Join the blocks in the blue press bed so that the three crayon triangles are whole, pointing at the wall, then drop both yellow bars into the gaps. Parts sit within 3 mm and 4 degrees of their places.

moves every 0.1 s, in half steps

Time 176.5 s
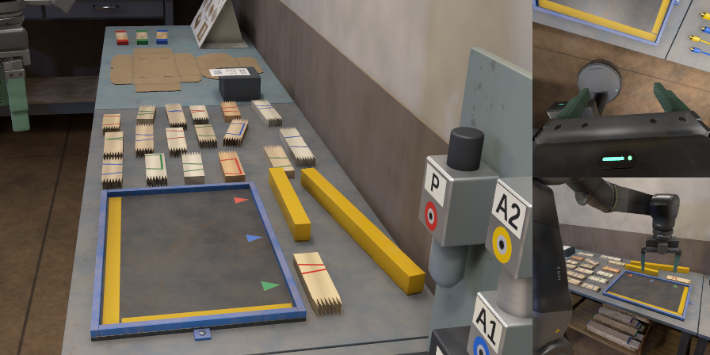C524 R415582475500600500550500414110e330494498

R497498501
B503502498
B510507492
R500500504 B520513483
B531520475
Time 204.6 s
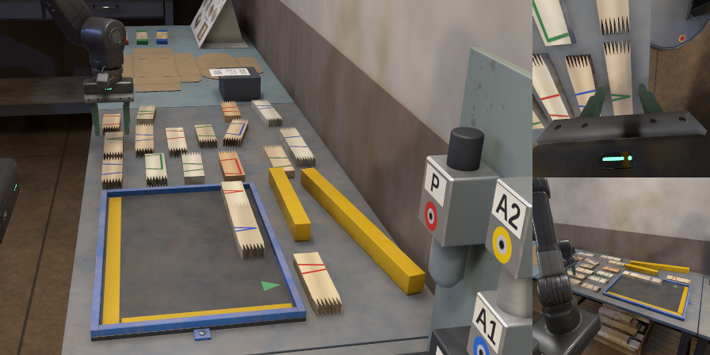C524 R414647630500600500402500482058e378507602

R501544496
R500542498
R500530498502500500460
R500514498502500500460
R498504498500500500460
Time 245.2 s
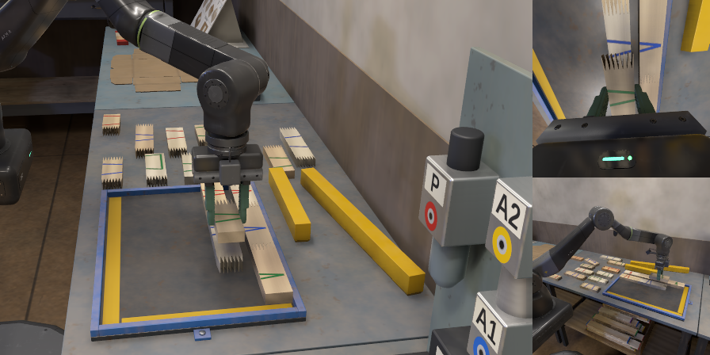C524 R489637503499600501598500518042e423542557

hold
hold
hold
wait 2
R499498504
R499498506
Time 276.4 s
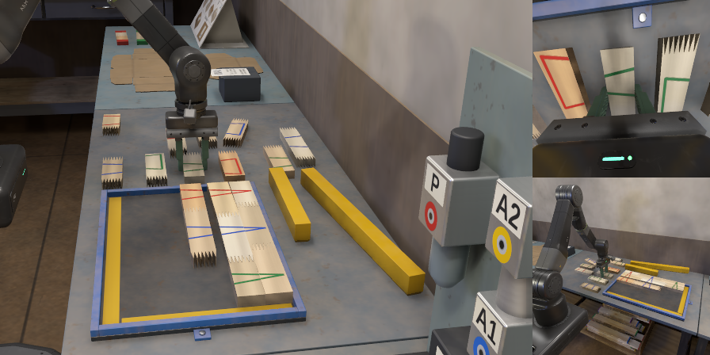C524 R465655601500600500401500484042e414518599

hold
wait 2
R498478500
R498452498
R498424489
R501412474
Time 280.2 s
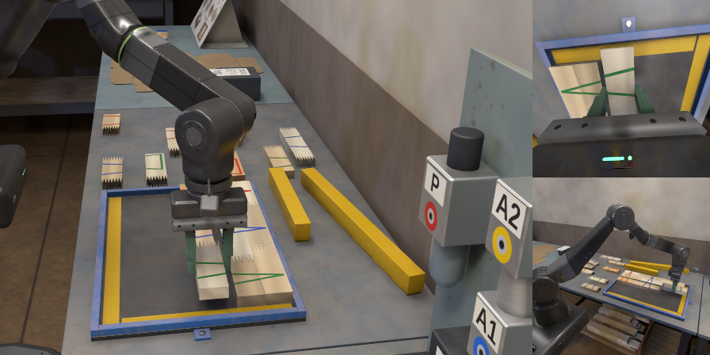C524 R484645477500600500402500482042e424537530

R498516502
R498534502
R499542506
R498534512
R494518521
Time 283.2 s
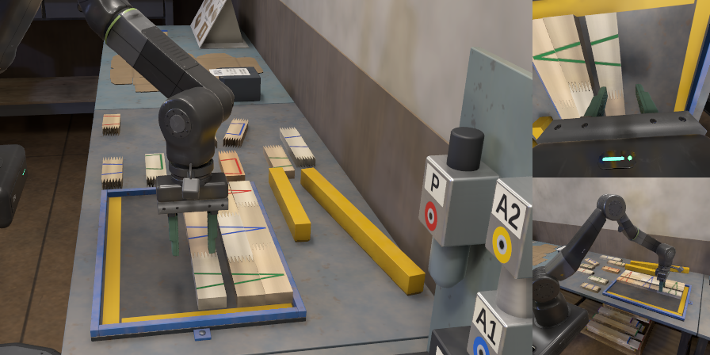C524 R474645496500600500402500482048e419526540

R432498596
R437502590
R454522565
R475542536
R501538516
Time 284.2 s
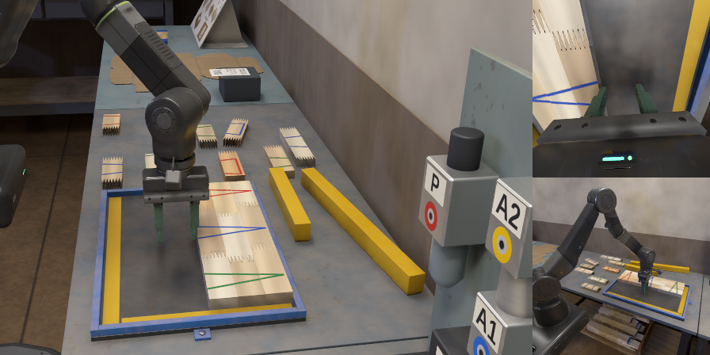C524 R466653516500600500402500482048e419522550

hold
R494496499
R488492498
R488474500
R493454505500500500509
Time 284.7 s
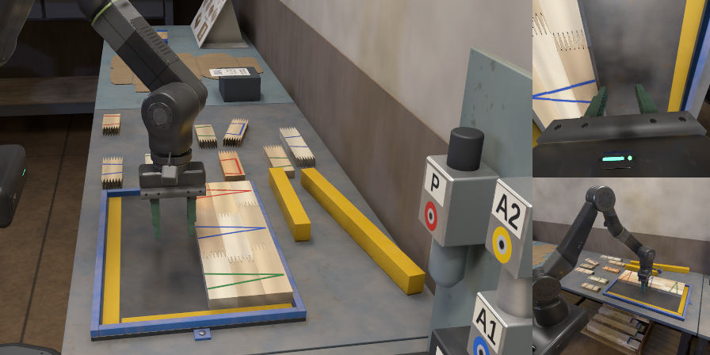C524 R465649516500600500402500482048e417520550

R495432519
R493422539
R488442577
R486474611
R486494625
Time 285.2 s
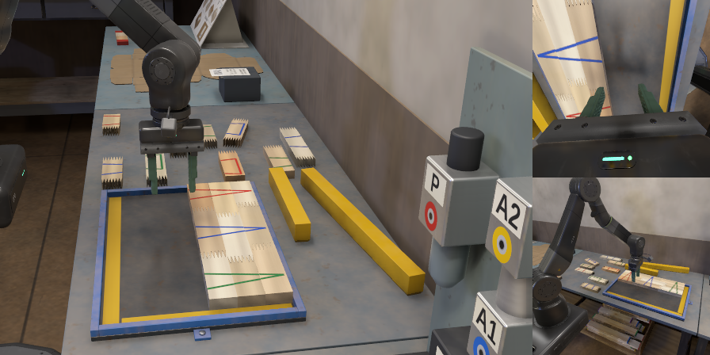C524 R463636535500600500402500482057e407510561

R483498627
R483498627
R483498627
R484500625
R484498625
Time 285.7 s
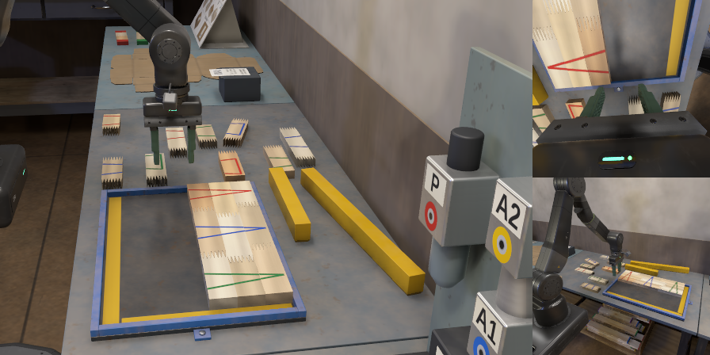C524 R459636566500600499402500482057e402506578

R486498625
R485500627
R485500627
R484498625
R486498625
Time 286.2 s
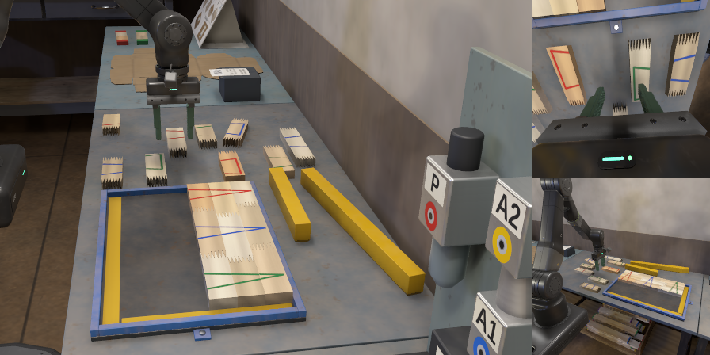C524 R455636603500600499402500482057e397505594

R486500625
R486500625
R486502623
R486514611
R488530591
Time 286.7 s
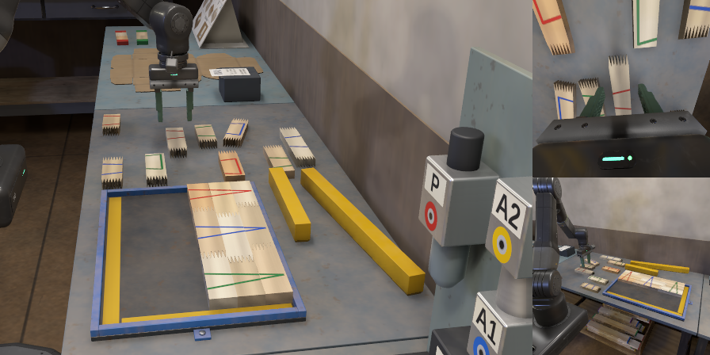C524 R451638635500600499402500482057e395509610

R494538554
R498538522
R500524502502500498500
R498508498
hold
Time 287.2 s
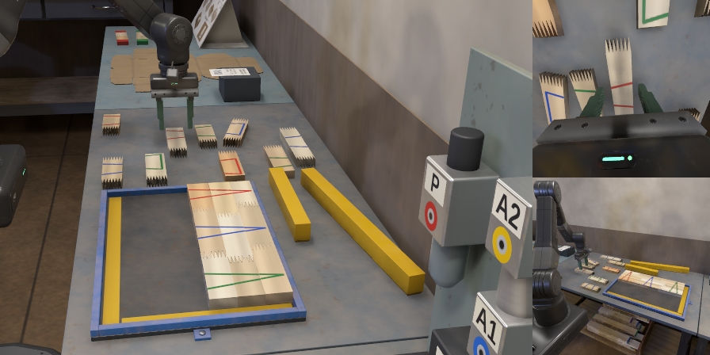C524 R451645640500600500402500482057e398514617

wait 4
R499500496
hold
hold
hold
R498518498
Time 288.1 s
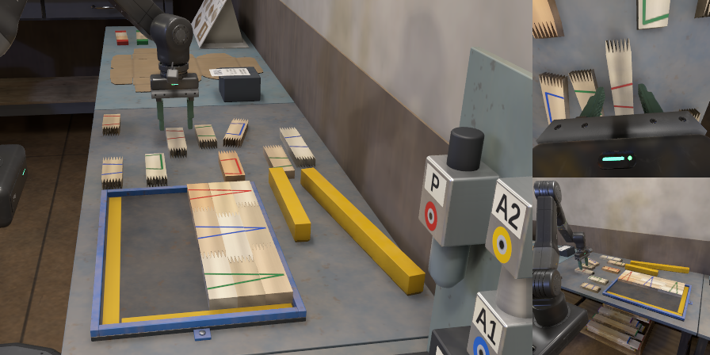C524 R451645640500600500402500482057e398514617

R496538497
R498544498
R498538498500500500460
R498522498500500500460
R498508498500500500460
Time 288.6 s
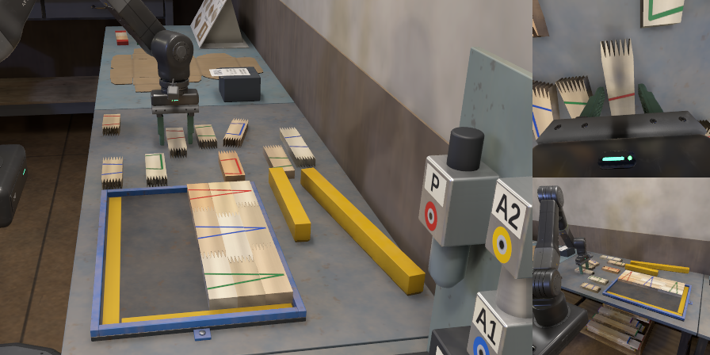C524 R451655639500600500402500482049e403519621

hold
R498498500500500500460
R498498500500500500490
R498498498500500500490
R498498498500500500490
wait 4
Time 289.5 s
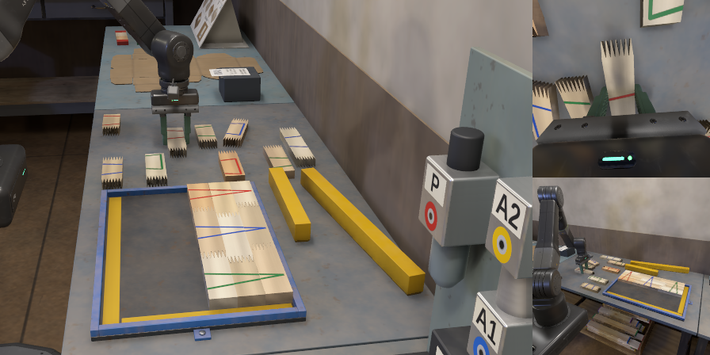C524 R451655640500600500402500482042e403519621

R498478498
R499454496
R500426490
R502414476
R505432438
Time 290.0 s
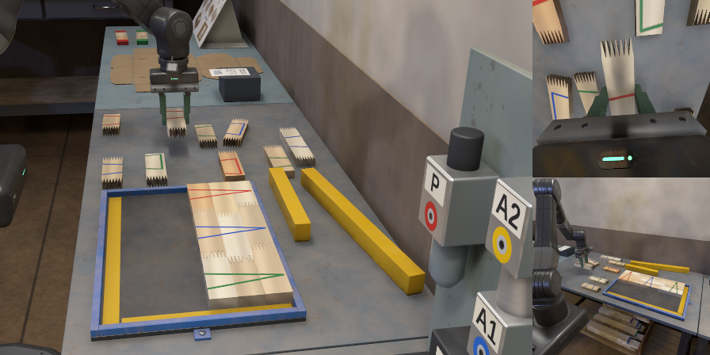C524 R451639636500600500402500482042e396512614

R508464398
R510488378
R510496374
R510500374
R510500374
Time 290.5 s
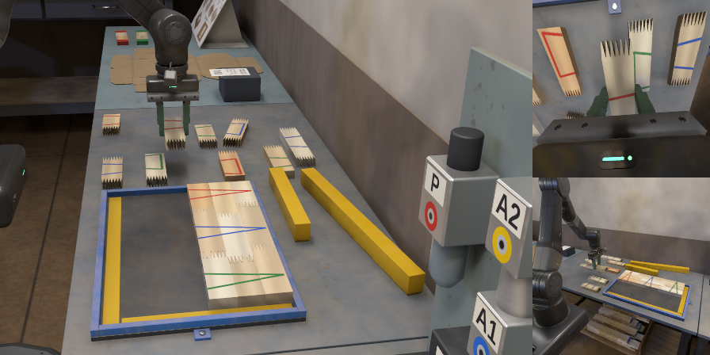C524 R454637607499600500402500482042e397506598

R510498374
R508498374
R510500376
R510500376
R510500374
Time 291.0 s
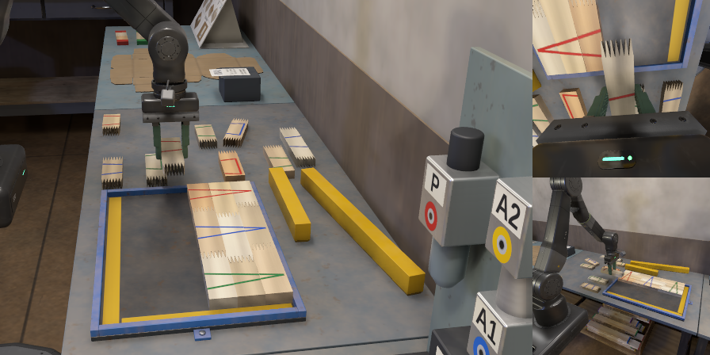C524 R457637570500600500402500482042e400505582

R510500376
R510510386
R509522404
R507534438
R501536472
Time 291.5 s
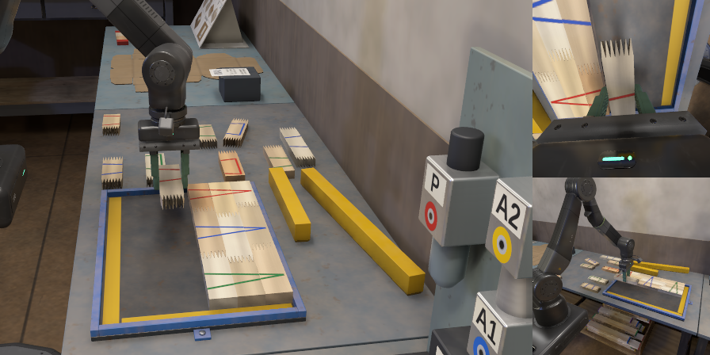C524 R460642546499600500402500482042e407509568

R499522494
R498506500500500498500
R498500502
hold
hold
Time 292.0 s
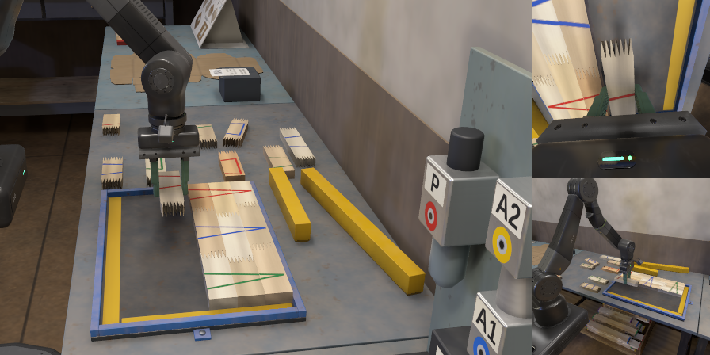C524 R460645546500600500402500482042e409511567

hold
R497498504
hold
R497498504
hold
hold
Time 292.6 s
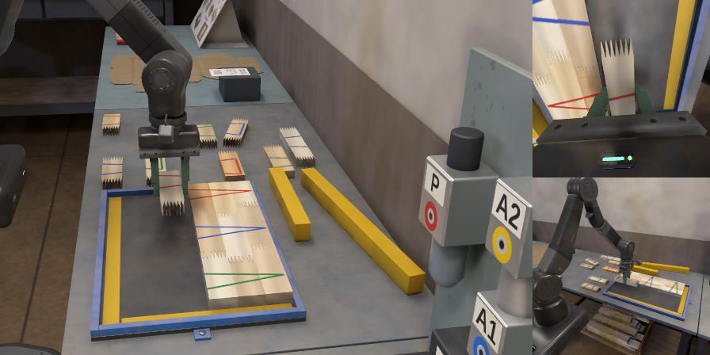C524 R460645546500600500402500482042e409511568

hold
R498512500
R498528500
R498538502
R497536504
R496524509
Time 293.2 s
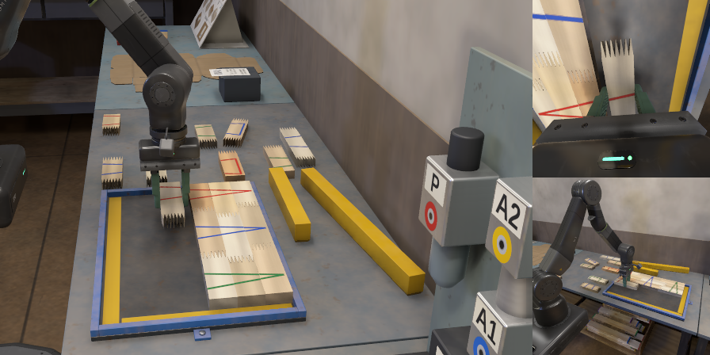C524 R460652546500600500402500482042e414515567

R495508515500500500510
R496500513500500500506
hold
hold
hold
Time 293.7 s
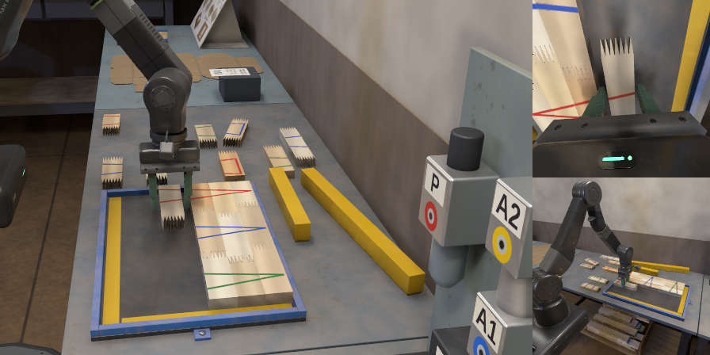C524 R459653549500600500402500482052e415515568

hold
hold
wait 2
R498478500
R495452503500500500509
R487426514
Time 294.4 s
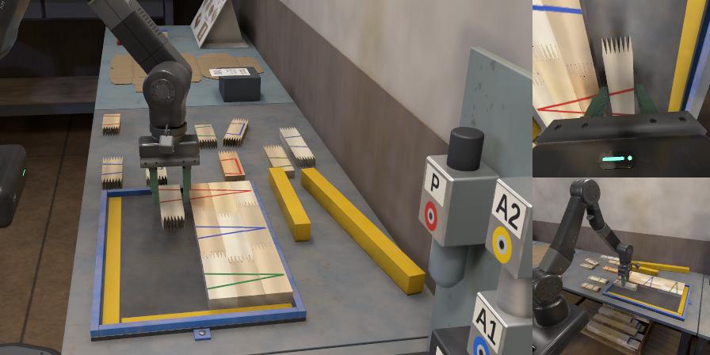C524 R459648549500600500402500482048e412513569

R474418530
R449440558
R424472582
R414492594
R413498598
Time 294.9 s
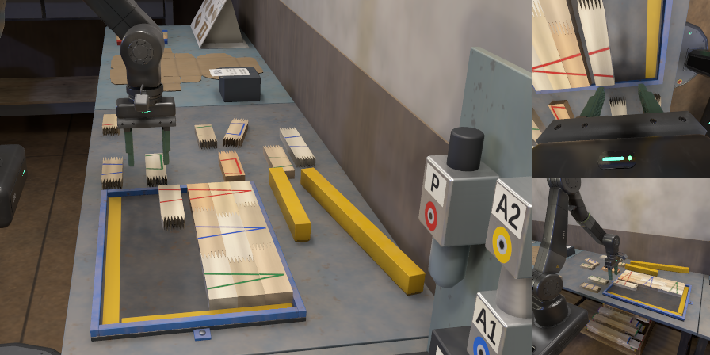C524 R447636563500600500402500482057e393501578

R413500598
R414502594
R422516586
R436530574
R461540546
